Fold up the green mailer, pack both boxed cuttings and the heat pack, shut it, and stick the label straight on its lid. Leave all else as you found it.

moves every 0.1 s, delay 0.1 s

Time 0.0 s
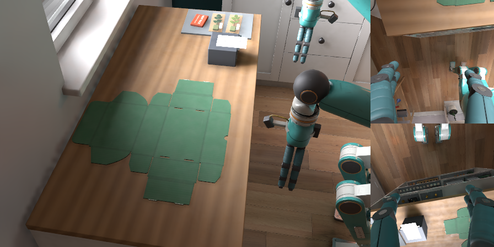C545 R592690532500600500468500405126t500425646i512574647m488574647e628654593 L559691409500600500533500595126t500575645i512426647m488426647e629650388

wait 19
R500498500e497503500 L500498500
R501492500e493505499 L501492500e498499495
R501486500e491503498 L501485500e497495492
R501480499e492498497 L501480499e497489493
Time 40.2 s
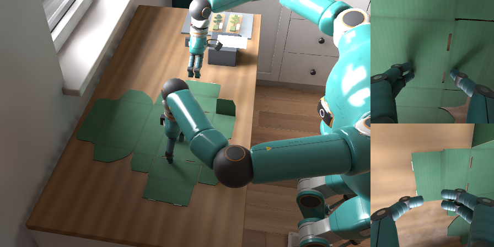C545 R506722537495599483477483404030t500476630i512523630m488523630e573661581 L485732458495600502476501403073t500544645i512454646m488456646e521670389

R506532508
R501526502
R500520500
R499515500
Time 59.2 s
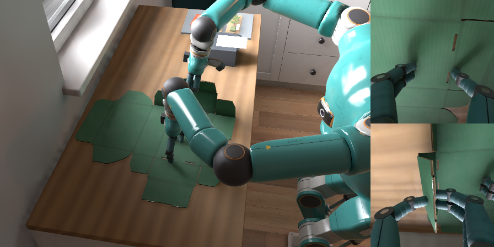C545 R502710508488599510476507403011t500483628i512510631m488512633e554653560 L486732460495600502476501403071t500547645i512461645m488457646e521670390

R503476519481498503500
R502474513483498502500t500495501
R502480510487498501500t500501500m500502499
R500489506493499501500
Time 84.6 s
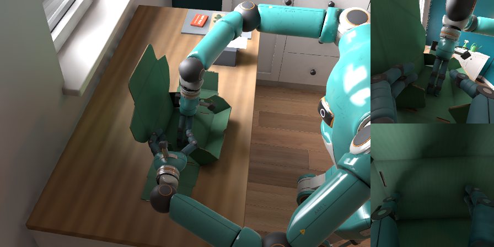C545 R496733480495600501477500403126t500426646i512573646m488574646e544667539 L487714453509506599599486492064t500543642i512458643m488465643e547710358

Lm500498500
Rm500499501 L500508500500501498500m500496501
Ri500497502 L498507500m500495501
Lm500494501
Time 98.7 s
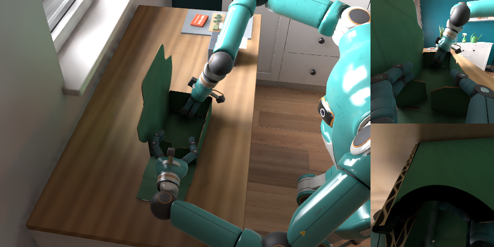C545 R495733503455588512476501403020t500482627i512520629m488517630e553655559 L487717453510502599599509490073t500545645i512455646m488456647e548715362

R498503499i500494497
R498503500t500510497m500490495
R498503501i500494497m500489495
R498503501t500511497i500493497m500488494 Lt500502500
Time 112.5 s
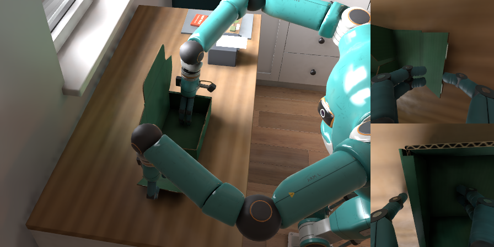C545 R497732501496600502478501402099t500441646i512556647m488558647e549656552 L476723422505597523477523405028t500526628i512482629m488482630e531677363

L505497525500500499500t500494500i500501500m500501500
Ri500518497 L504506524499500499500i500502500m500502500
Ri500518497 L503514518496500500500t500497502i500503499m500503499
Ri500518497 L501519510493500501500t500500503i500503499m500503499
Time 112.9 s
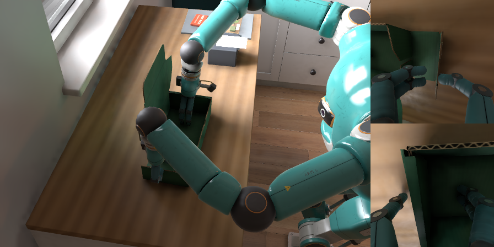C545 R498732501496600502478501402100t500441646i512557646m488558647e549656552 L478721431505598521477522405018t500517624i512483630m488483630e529677366

L499517504t500502505i500503499m500503499
L498513501498500499500t500502505i500504499m500503499e499501503
Ri500512498 L498502500t500497500i500504499m500504499e500496500
Ri500492502 Lt500500503i500498502m500498502
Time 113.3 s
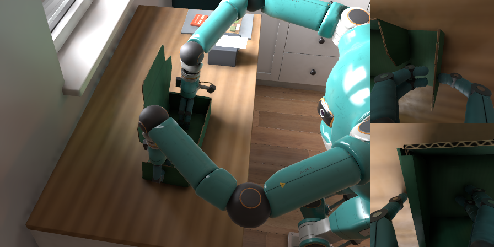C545 R497732500495600502478501402106t500441646i512573644m488555645e549656552 L478725432504599515477516404015t500517627i512486629m488486629e527678369

Ri500485503m500504502
Ri500486502m500505502
Ri500487502m500506502 L499502500500500500500
Ri500488502m500507502 Li500501500m500501500
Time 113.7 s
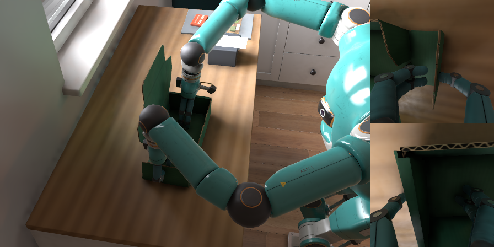C545 R497732500494600502478501403102t500441646i512565645m488554646e549656552 L478725432504599515477516404017t500518630i512484630m488484631e528677369

Ri500488502m500508502 L498502500t500499500i500505500m500505500
Ri500488502m500509501 L498503498
Ri500488502m500509501 L498503497i500505500m500505500
Ri500489501m500510500 L497503497499500500500i500505500m500505500
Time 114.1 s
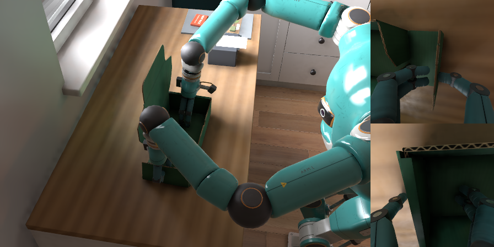C545 R497732500494600502477501403100t500441646i512561646m488554647e549656552 L478725431504599515477516404013t500518630i512488631m488488631e528677369

Rm500511500 L497503497i500505500m500505500
Ri500490501m500512499 L497503497i500505500m500505500
L497503497t500498500i500500499m500500499
Rm500513499 L497503497499500500500t500496498i500500499m500500499
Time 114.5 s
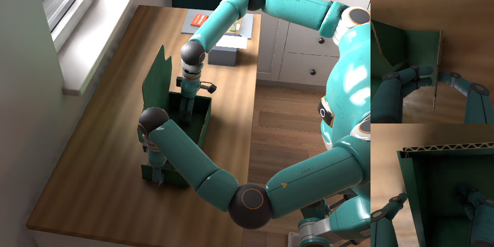C545 R497732500494600502477501403098t500441646i512558646m488555647e549656552 L478726430503599514477515404007t500517630i512494630m488493630e528678368

Ri500492502m500514499 L498503498t500495497i500501498m500501498
Lt500494497i500503498m500503498
Rm500515498 Lt500496498
Ri500491502m500515498 L498502500t500496499i500503499m500503499
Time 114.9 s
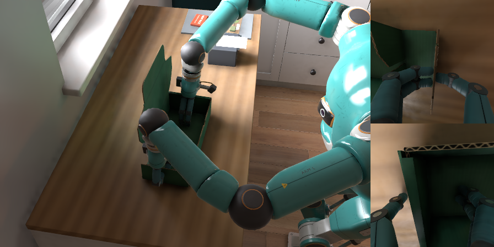C545 R497732500494600502477500403102t500441646i512557646m488563647e549656552 L478726429503599513477514404000t500512627i512495629m488495629e528678368

Rm500502499
Ri500494503m500492500 Lt500496499i500503500m500503500
Rm500490501
Ri500495504 Li500504499m500504499
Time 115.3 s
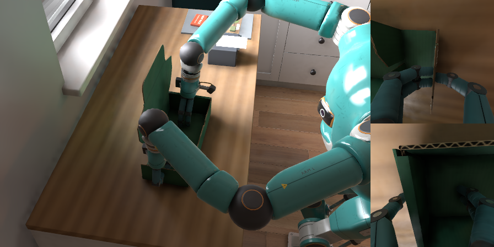C545 R497732500495600502477500403101t500441646i512556645m488563646e549656552 L478726429503599513477514404000t500512628i512495629m488495629e528678368

Ri500496504 Lt500495498
hold
hold
Ri500497503 L499501502499500500500i500504498
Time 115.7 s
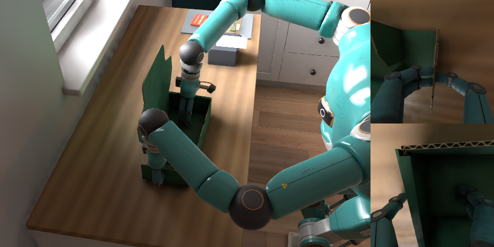C545 R497732500495600501477500403099t500441646i512556647m488559647e549656552 L478726429503599513477514404000t500512628i512496630m488496630e528678368

L500500508494500501500
L502499515488500503500
Ri500498502 L502497517486500504500
L502494514489500505500
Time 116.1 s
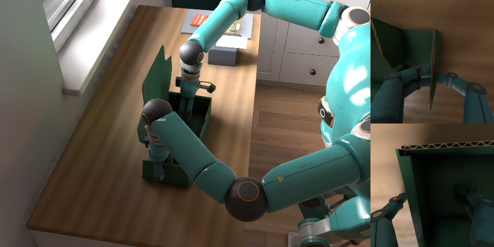C545 R497732500495600501478500403099t500441646i512556647m488559647e549656552 L478726432500600502477502403000t500513629i512496630m488495630e526676372

Ri500499502 L501484511495500504500
L501476511500500504500
L503473519498500505500
Ri500500502 L505477529493500507500e492479526
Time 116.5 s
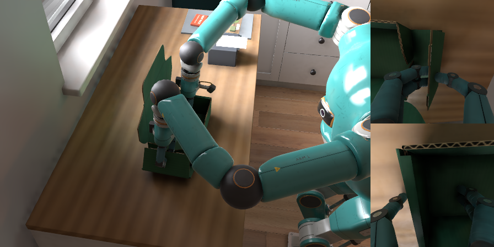C545 R497732500495600501478500403099t500441646i512556647m488559647e549656552 L480716438492599494477492403001t500513629i512495631m488495631e524671379

L507485537489499508500m500506496e491473538
Ri500501502 L507494539488498507500e494473543
L506502536490498506500e497478541
L504507530492499505500e499485537
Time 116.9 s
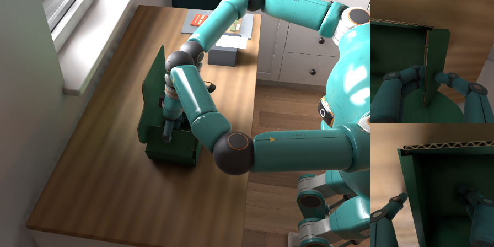C545 R497732500495600501477500403100t500441646i512557647m488559647e549656552 L483711451483596478480475405003t500513628i512494631m488493633e521663392

Ri500501501 L501507518t500494499m500509493
hold
hold
hold
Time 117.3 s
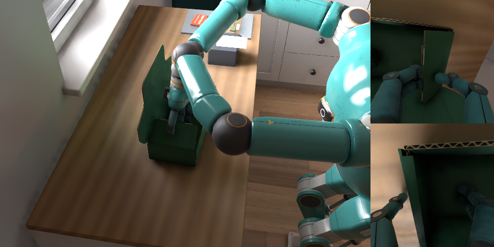C545 R497732500495600501477500403100t500441646i512557646m488559647e549656552 L484712457480594473481469407004t500513627i512493632m488491633e521659402

L496503496503500500500t500496500i500506496m500508494
L494501490507500499500t500499500i500502499m500503498
L492499479512501497500t500501500i500499500m500499500
L490498470517502495500t500502500i500498500m500498500
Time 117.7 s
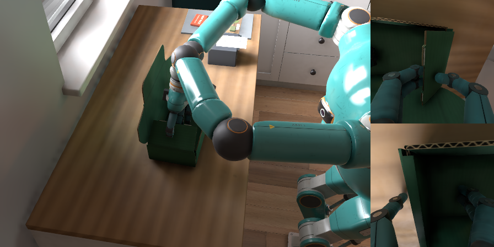C545 R497732501495600501477500403100t500441646i512558646m488559647e549656552 L484712455481596479481475405005t500514627i512493632m488491634e521659398

L490500465519503494500t500504500i500496500m500496500
Ri500501502 L490499466520503493500t500505501i500495500m500495500
L492488473520502493500t500512501i500485499m500486498
L494476481519502494500t500515502i500483499m500484498
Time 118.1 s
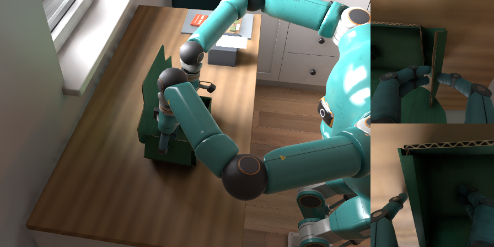C545 R497732500495600501478500403100t500441646i512558646m488559647e549656552 L480710441490599507476505403014t500518628i512488632m488487633e524662375

L496475488516502495500m500488498
L496481491512501496500t500504502
L497490495507501497500t500498500
hold
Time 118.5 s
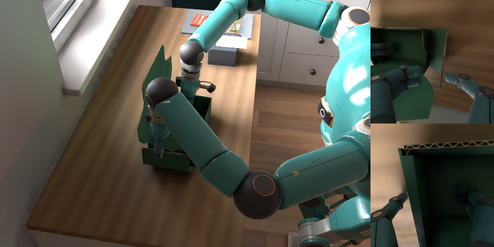C545 R497732500495600501478500403100t500441646i512558646m488559647e549656552 L479700436496595529475528407040t500530630i512473631m488473631e529661364

hold
hold
Ri500502502 L496502490507500499500
L495503480516502497500
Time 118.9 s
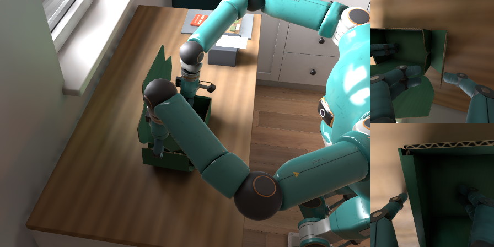C545 R497732501495600501478500403100t500441646i512558646m488559647e549656552 L479700436497595531474529408039t500528629i512473631m488473631e529661364

L493505471525503495500e520515466
L492509468530504494500e523520467
R501516501 L492520472530504494500
L493533481527503495500
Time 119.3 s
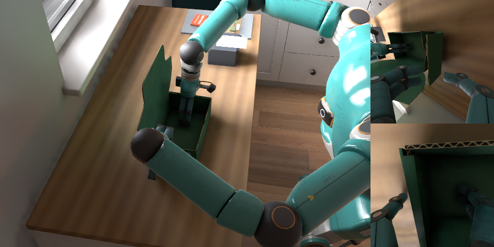C545 R497732501495600501478500403100t500441646i512558647m488559647e549656552 L477702424505577564474563427039t500528629i512473631m488473631e537668351

L497543496521502496500
L500543510514502497500
Ri500502501 L503536521507501498500
L505527528
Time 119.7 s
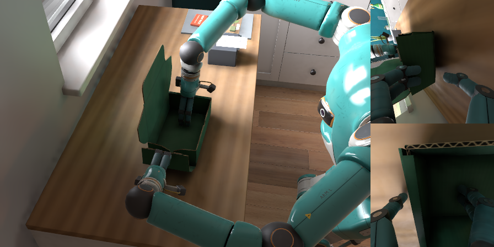C545 R497732501496600501478500403100t500441646i512558647m488559647e549656552 L477719424511556582476582448039t500528629i512473631m488473631e541683349

L508516537500500500500e496508508
L510507542e494503509
L507497532499500500500
L503492520498500500500
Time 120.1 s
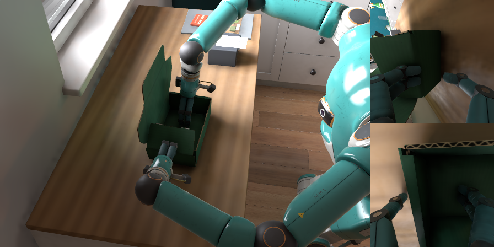C545 R497732501496600501478500403100t500441646i512558646m488559647e549656552 L481723441511556582476582448038t500528629i512473630m488473631e539688354

L502491514495499501500
L502492514492498502500
L502494515491499502500
L502498516490499502500
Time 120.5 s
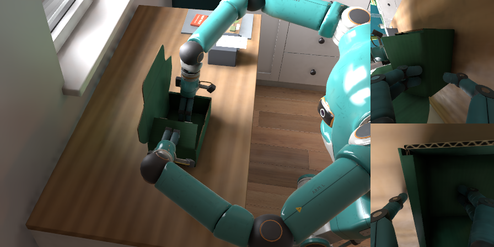C545 R497732500496600502478501403100t500441646i512558646m488559647e549656552 L482719446509562578475577441038t500528629i512475629m488473631e537685355

L502502514486498505500
Ri500503502 L501506510482497508500
L501510506478495511500i500498502
L500513504475494514500e490476512
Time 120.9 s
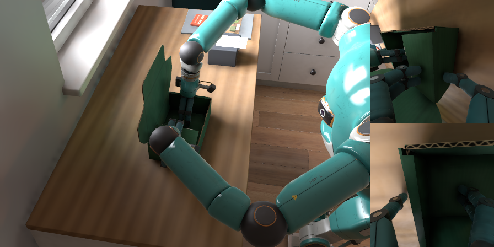C545 R497732501496600502478500403100t500441646i512558647m488559647e549656552 L484721452497581558471555422039t500528629i512472630m488473631e533676359

L498515502474493515500
Ri500502501 L497514501477493514500
Ri500502501 L497509500486495509500i500501500
L497504500495498504500i500502500
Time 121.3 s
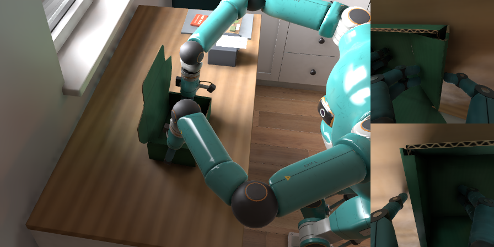C545 R497732501496600501478500403100t500441646i512558647m488559647e549656552 L483725452478592531470524408040t500528629i512471631m488473631e529670365

hold
Li500503499
hold
L498504499499499501500t500495500i500501499m500506499
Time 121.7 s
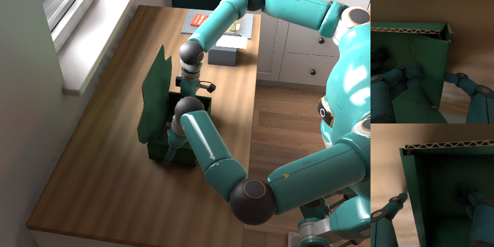C545 R497732501496600501478500403100t500441646i512558647m488559647e549656552 L483725452476593529471522407040t500528629i512471631m488473631e528670366

L497508499497498504500
L496511500495497506500t500501500
Ri500502501 L496511501494497507500m500502500
L496511500494497507500t500496498i500505499m500505499
